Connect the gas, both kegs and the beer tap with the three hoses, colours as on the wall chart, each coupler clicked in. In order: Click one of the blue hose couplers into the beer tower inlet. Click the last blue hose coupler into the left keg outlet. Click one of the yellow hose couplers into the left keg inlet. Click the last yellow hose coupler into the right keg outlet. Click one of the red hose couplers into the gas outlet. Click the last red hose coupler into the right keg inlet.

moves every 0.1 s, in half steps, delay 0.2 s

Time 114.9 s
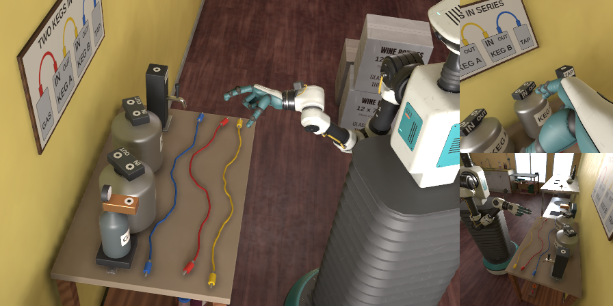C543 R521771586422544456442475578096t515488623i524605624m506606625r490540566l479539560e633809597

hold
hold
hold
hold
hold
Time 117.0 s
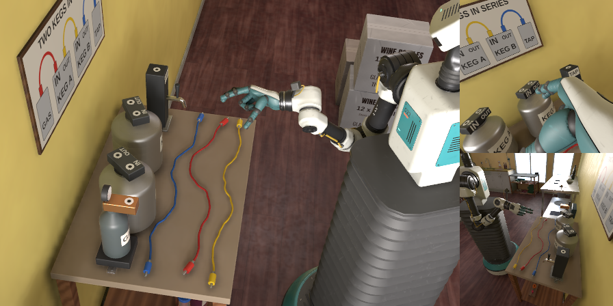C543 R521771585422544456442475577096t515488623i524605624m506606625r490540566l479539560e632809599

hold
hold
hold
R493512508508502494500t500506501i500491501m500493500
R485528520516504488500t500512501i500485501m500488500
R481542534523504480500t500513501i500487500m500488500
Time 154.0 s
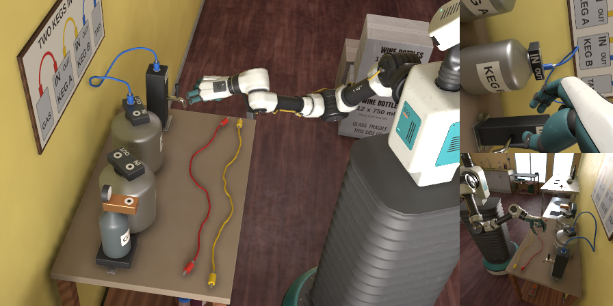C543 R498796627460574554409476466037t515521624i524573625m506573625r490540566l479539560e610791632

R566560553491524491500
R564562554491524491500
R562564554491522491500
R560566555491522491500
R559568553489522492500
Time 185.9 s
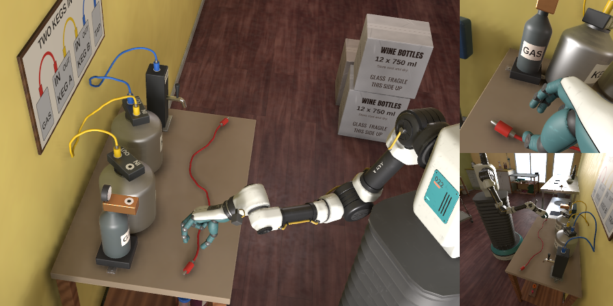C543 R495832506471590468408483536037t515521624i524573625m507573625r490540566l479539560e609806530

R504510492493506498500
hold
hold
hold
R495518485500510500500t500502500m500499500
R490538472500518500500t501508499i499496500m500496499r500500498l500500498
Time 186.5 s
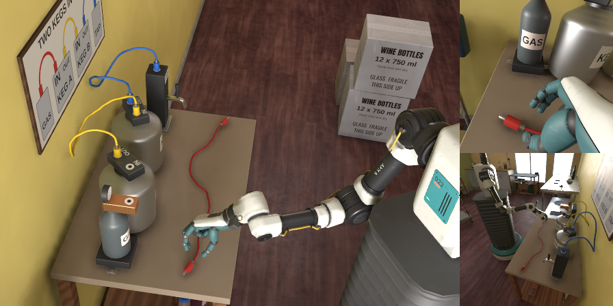C543 R496836505472589465410488541037t515521624i524573625m507573625r490540566l479539560e610806528

R488544466t500504500m500495500r500500501l499500500
R487532475t500503501i500496501l500500501
R490522484t500501501i500496500m500496501
R495514491t500503500i500495500m500496500
Rt500504500i500494500m500495500
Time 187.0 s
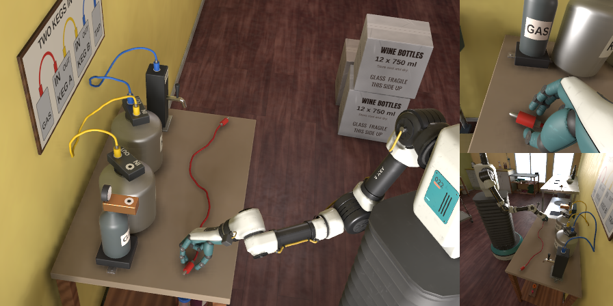C543 R492845498469589467413488548025t515527624i524567625m506567625r490540566l479539560e607806519

Rt499504500i500495500m500495500
Ri500495500m500495500
Rt499504500i500494500m500495500
Rt499501500i500499500m500499500
Rt500512497i499496498m499496498r500500498l500500498
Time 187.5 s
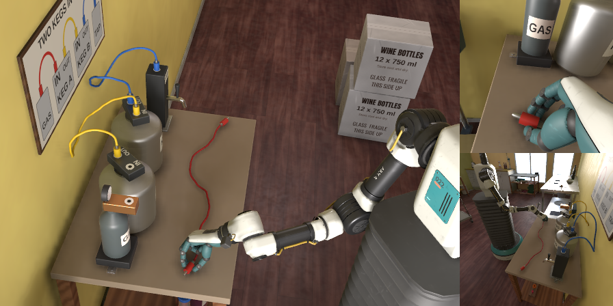C543 R492845498469589466413488548017t516529625i524560626m507561626r490540567l479539560e607806519

Rt501521492i498492496m499492495r500500497
Rt502526490i498488495m499489494l501500497
R503502501t502524491r500500497
R503496501504500499500i498487495m499488495r500500497l501501497
R503486501507496502500
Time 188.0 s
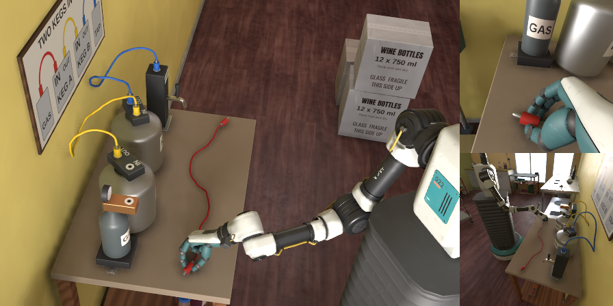C543 R492846498469589466413487548014t516532624i524560625m506561625r491540563l479539557e607806519

R502472499512492504500t502520493i498489497m500490496r500500497l500500498
R497456499517488507500t501516495i499492498m500492497l500500498
R493442498522484509500r499500497l500500498
R489432500527480510500l500501498
R487428500529478511500r500501498l500501498
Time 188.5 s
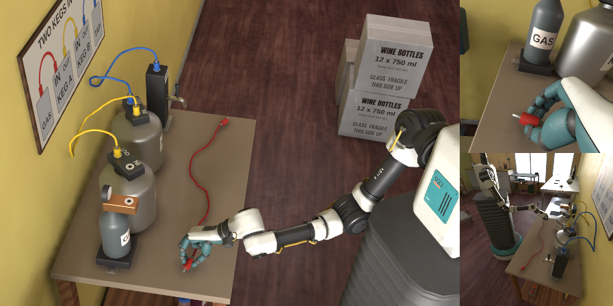C543 R490837499467592477410477536014t515531624i524560625m506561625r490540559l479540553e607805518

R483426500531478510500
R481428500531480510500
R477426502531480510500r499501499l500501499
R477428500529480511500
R477430500529480511500
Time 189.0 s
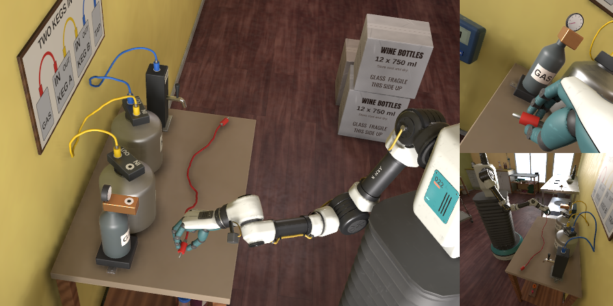C543 R485820500462592494408463513014t515531624i524560625m506561625r490541557l479541551e602804517

R477430500531480510500r500502499
R475428501533482509500
R475430501533482509500
R475430501533482509500
R475432501532482508500
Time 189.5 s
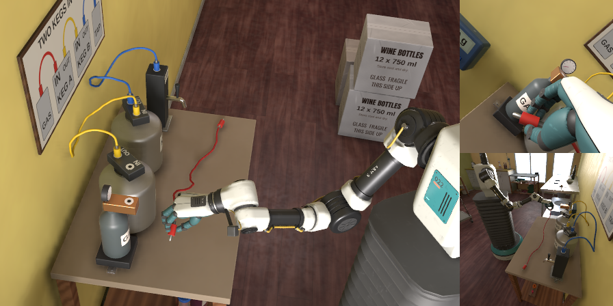C543 R477801501453587514412456483014t515531624i524560625m506561625r490543556l478542551e594800515

R475432501532484508500
R475436502532484508500
R475440502534484507500
R475440502534484507500
R475442501534484507500
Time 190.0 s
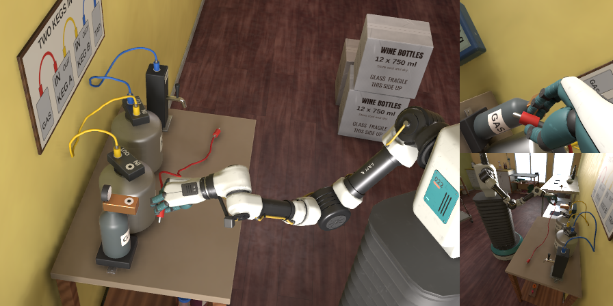C543 R470786502445578530418458460014t516531624i524560625m506561625r490543556l478542551e585794512

R475448501534484505500
R475454502536484504500
R475460502536484504500
R475468502535484502500
R475476501534484501500
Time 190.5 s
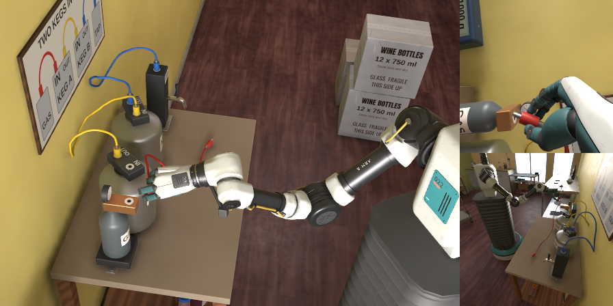C543 R463774503437564544427472437014t516531624i524560625m506560625r490543556l478542551e577787510

R473484501534484501500i498491497
R473494501532486499500
R477504502529488498500
R484508502523490498500
R487510500516492498500
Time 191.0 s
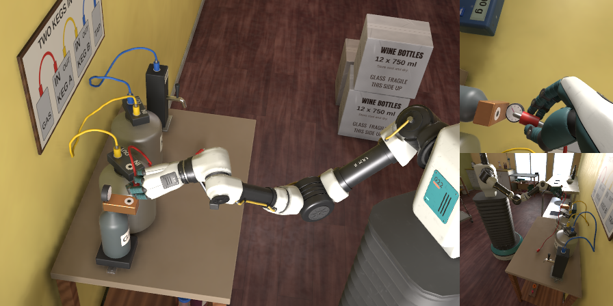C543 R454772504431550553437494423014t516531624i523560625m505560625r490543556l478542551e572781509

R494504500510494499500
R500500500
hold
hold
Rt500517495m501493497
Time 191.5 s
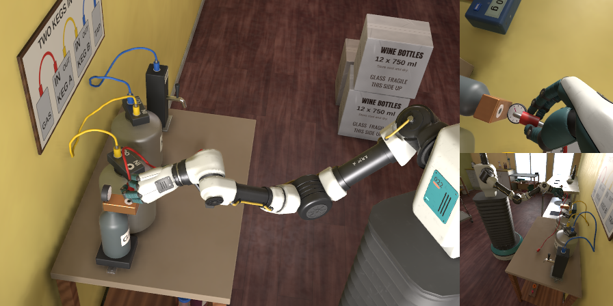C543 R453773505430547553440500420014t516531624i523560625m505560625r490543556l478542551e571780509

R502498499
R498516501504500501500
R495534504509500501500
R497532503
R498516501
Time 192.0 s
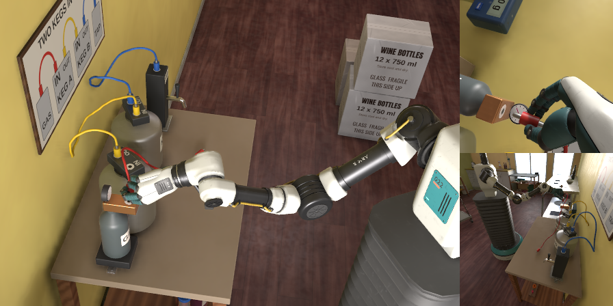C543 R452778505429545555440502420014t516531624i523560625m507560625r490543556l478542551e572781509

R500504500
R500504500
R498504501
R498502501
R502504499
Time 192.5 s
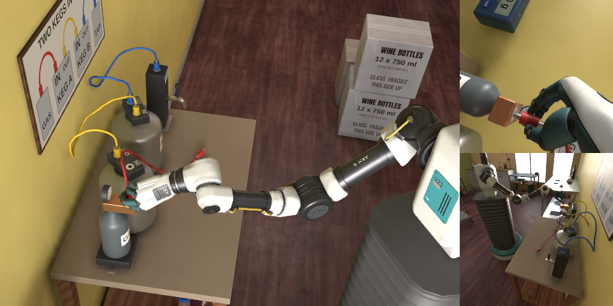C543 R451781506429545555440502420014t515531624i523560625m507560625r490543556l478542551e572781510

R504506499
Rt501519494m499492497
Rt501521492i499490496m499491496
Rt501517494i499491497m499492497
hold
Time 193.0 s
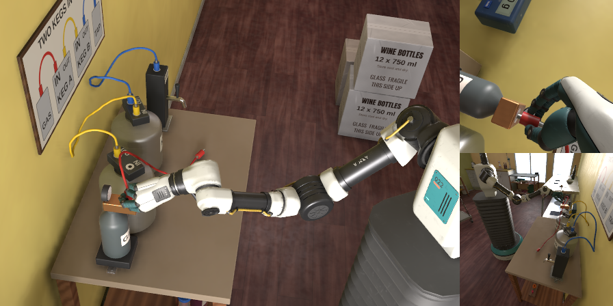C543 R451782506429545555440502420014t515531624i523559625m507561625r490543556l478542551e572781510

hold
R506504500498500507500t501520493i499490496m499490495
R507512502496500514500t502521493
R505516502495500515500t502522492i498489496m499489495
R503520503494500508500t503525490i498488495m500488494
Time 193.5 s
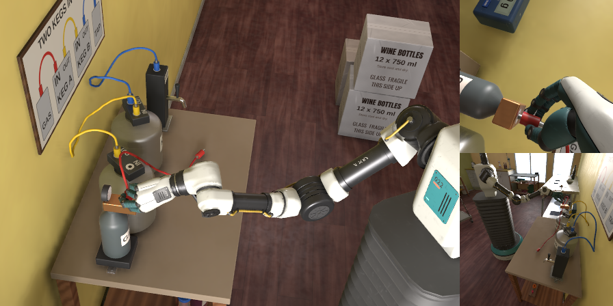C543 R451783506427541554440497420014t514531624i524559625m506560625r490543556l478542551e574784511

R501522504495500504500t504528489i498487495m500487494
R500524506494500502500t505529488i498486495m500485493
R501524508496500501500t507528488
R501524508498502501500
R499526509499502498500
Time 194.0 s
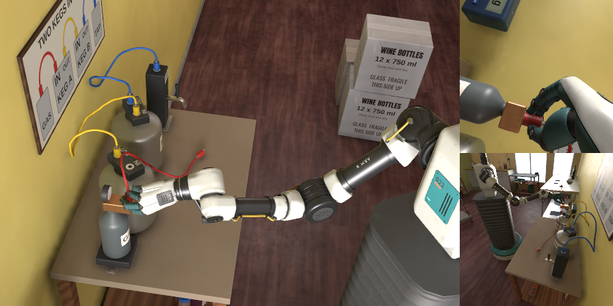C543 R451785506424539552441490420013t511533623i524559625m508562626r490543556l478542551e576786512

R499526509499500496500t510527489i497485494m498483491
R499526509499500496500t508527488i497486494m498484492
hold
hold
hold
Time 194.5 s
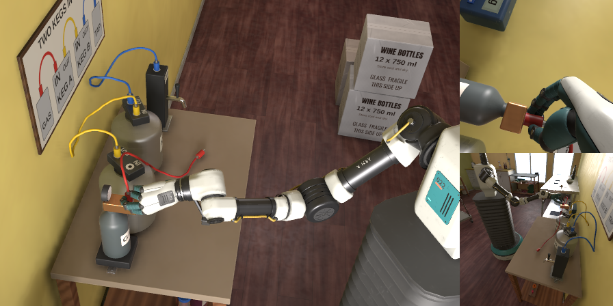C543 R451785506424539551441488421012t509534623i523560625m508563626r490543556l478542551e576787513

R499514504
R501506502
R500498500501500497500
R502492499t506520493i499489497m498487495
R504492499500500500500t502507498i500496499m499496498
Rt499499500i500501500m500501500
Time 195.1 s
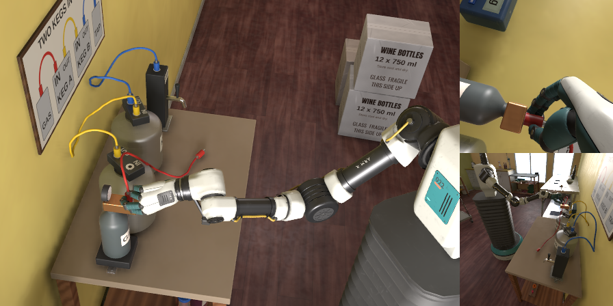C543 R451785506424540551440489421013t510534623i523560625m508563626r490543556l478542551e576787513

Rt499497500i499503500m501503500
Rt499497500i499504500m501504500
hold
hold
Rt503498500i501501500m499500499r500498504l500498504
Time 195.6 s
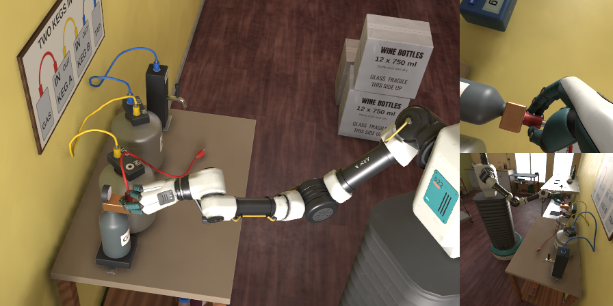C543 R451785506424540551440489421020t509530623i522564625m508567626r490543556l478542551e577787513

Rt504493501i501507500m498505499l500499503
R505492496t504492501i501508500m498506499r500498507l501498506
R508486493498500501500t503493501r500500504l500500503
R517474483496502501500r500500504l500500503
R529458473492506503500l500500502
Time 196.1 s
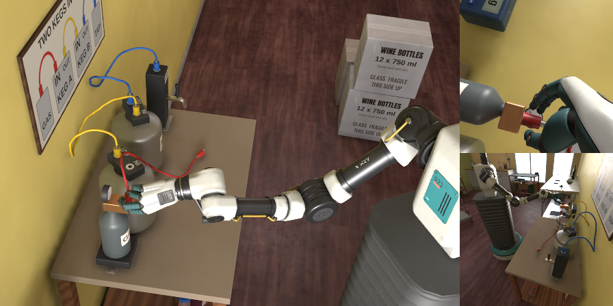C543 R452783505424540551440488421037t514521624i524572625m506573625r490541563l478540557e577787512

R545438465488510502500r500500502
R559424462484514502500
R567424478479520501500r500499501l501500501
R566438502477526500500r500499501
R554466532478530497500
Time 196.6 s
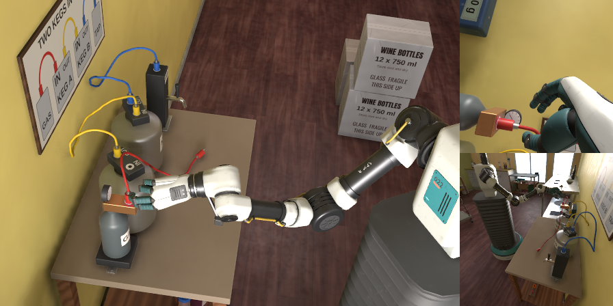C543 R465768498430547554431476431038t515520624i524573625m506574625r490540565l479540559e581788504

R541492555479532495500l500499501
R528518579481532494500
R522532592481532494500
R518542600483532493500
R518544598485528495500
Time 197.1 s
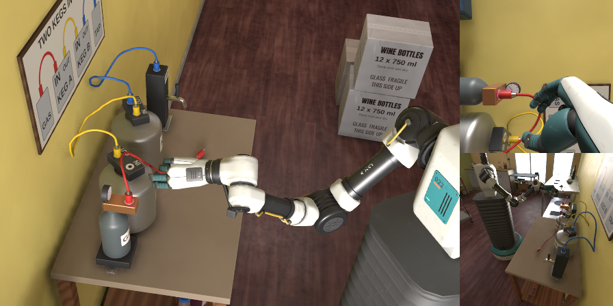C543 R475771517449561561414469458038t515520624i524573625m506574625r490540566l479539560e583791510

R517548596487526494500
R515546595488524496500
R515548596488524496500
R515548596488522496500
R517548596489522493500
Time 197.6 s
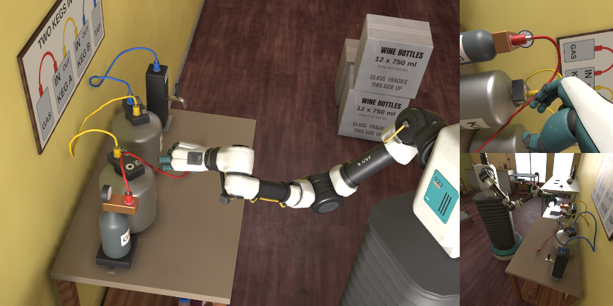C543 R479785543466570562406470483038t515520624i524573625m506574625r490540566l479539560e585794531

R517550596489522493500
R516550594487522494500
R517552596488522496500
R519552595490522495500
R518554593489522493500
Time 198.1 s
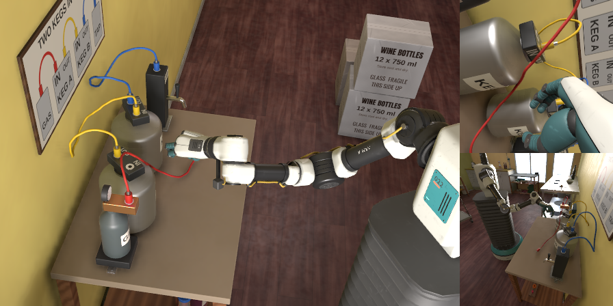C543 R483800568482578559404474505038t515520624i524573625m506574625r490540566l479539560e589791551

R518554591487522494500
R518556591488522496500
R520558591488522496500
R521560590486522496500
R523562587486522496500
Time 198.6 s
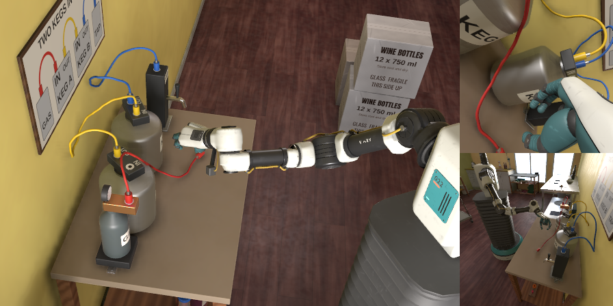C543 R488816592497585552405481526038t515520624i524573625m506574625r490540566l479539560e592786564

R523562583487520498500
R522558573489518498500
R521550560491516499500
R518536545492512501500
R513524531494510500500
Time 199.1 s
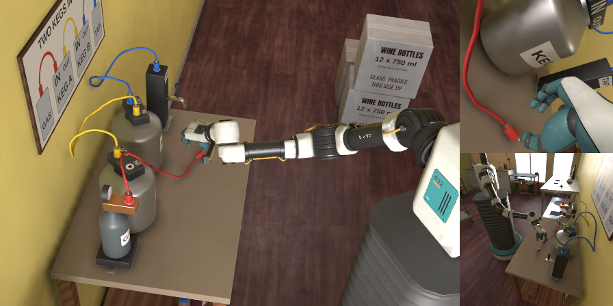C543 R493831610506590543410486542038t515520624i524573625m506574625r490540566l479539560e591783567

R508510516
hold
hold
hold
hold
R503522497500510500500i500501500
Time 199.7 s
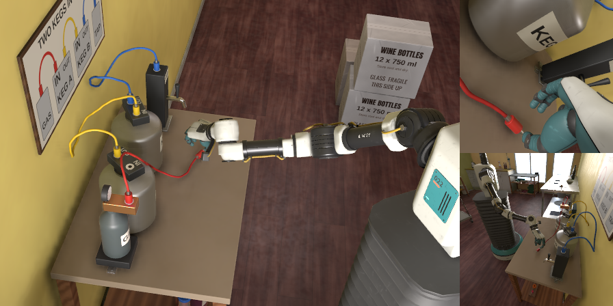C543 R494835615508591540412488546038t515520624i524573625m506574625r490540566l479539560e590782567

R503544497500518500500t501506499i500498500m500498500l500500499
R502550495500514500500t500505500i500496500m500496500
R499536498m500496500
R500522500t500502500i500496500m500496500l501500500
R502512499t500503500i500496500m500496500
Rt500503500i500496500m500496500
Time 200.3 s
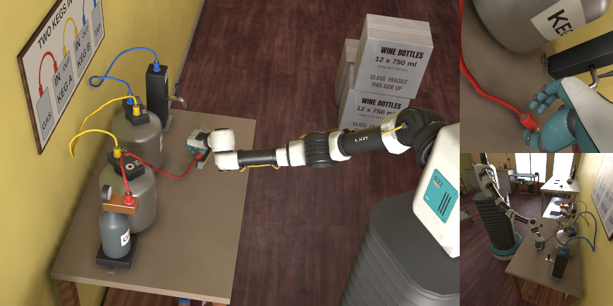C543 R494845614512591539417488554030t515525624i524569625m506570625r490540566l478539559e583783558

Ri500496500m500496500
Rt501503500i500496500m500496500
Rt501504500i500496500m500496500
Ri500496500m500496500
Rt502504500i500496500m500496500
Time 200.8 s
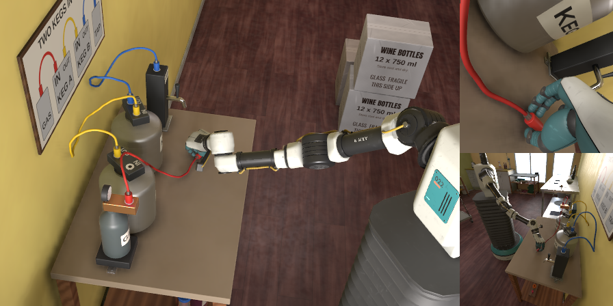C543 R494846614512591539416488554020t513528624i524562625m506563625r490540566l479539559e582782557

Rt502500500i500501500m500496500
Rt502509498i499496499m500497499r500500499
Rt503519494i499492497m500494496r500500497l500500498
R503492497499502503500t504526491i498488496m499490495
R498478494498504505500m499489495r500500497l501500497
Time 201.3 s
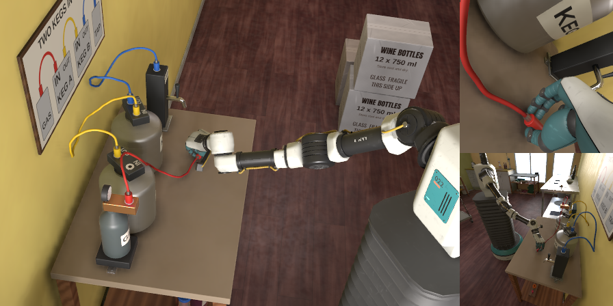C543 R494846614512591539416488554015t513530624i523560625m506560625r490540565l479539559e582782557

R489456487495506510500t503521493i498489496m499490496r500500497
R481436477490508514500t503516495i499491497m500492497r500500497l501501497
R476424462486508520500r500500497
R469416449483508523500r500500497l500500498
R467414442482508526500t502517495r500501497l500500498
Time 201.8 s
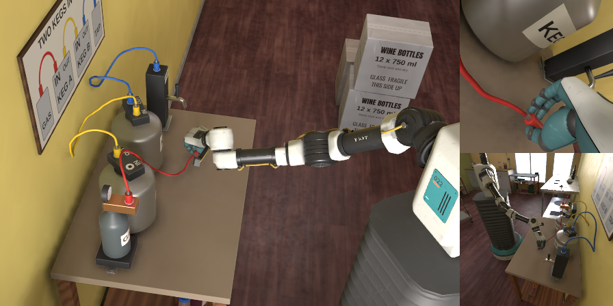C543 R490835610504595532421483559014t514531624i524560625m506560625r490540560l479540554e585783561

R466416436480508526500
R469420430480508526500
R471422430480506526500t502518494m500492496r499501499l500501499
R474424427478506529500t502521493i498489496m500490496
R478424425477506530500t503523492i498488496m499489495r500501499l500501499
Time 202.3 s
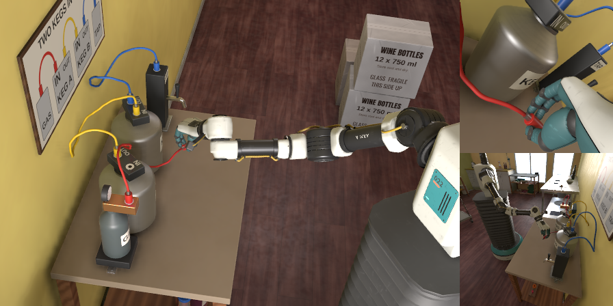C543 R481817595485597517430477567014t514531624i524560625m506560625r490541557l479540552e586782564

R481424424476506528500t503524491r500501499l500501499
R486424424476506528500r500502499
R489428427476508528500
R489432432476508528500
R489434438474506528500t502516495i498491497m500492497
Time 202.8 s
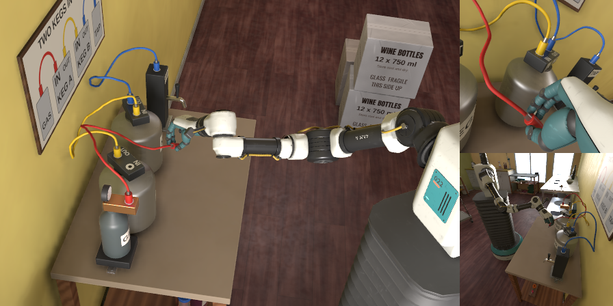C543 R474796573459591497441476577014t514532624i524560625m506560625r490543556l478541551e586783562

R485436446473506526500
R481440454473506526500
R475446460475508526500m500492496
R470452468476508528500
R463458475474506528500
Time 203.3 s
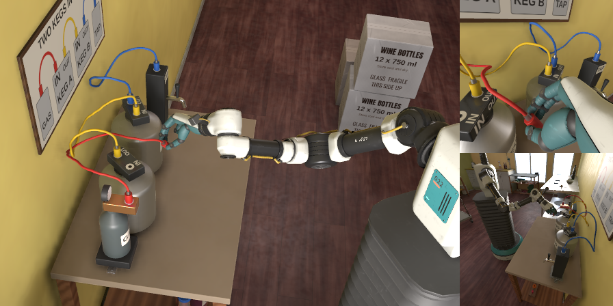C543 R469782560440578482451481585014t514531624i524560626m506560625r490543556l478541551e583783557

R457468481473506526500t502519494i498489496m499491496
R452474485473506526500t501516495i499491497m499492497
R454486484475506524500t501518494i499490496m499492496
R460496484478504521500
R469504485481502517500t502516495i498491497
